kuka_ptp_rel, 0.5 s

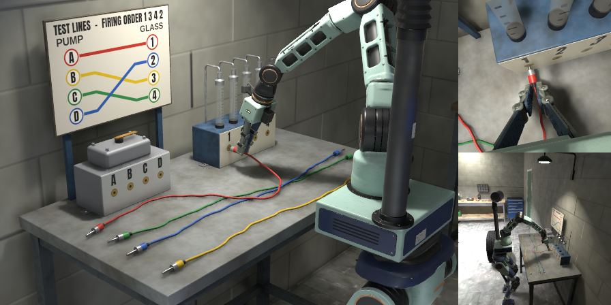R joints 57 41 52 111 -56 29 28, 568 -134 935, 37 0 -93, 0 -100 0, 11. Torso joints 371. Base. Camera -641 1307 1627, 62 -70 -35, -75 -66 0

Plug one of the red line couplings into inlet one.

PTP_REL {A1 -1.62, A2 1.63, A3 -0.04, A4 -3.39, A5 0.80, A6 1.96, A7 -1.14}
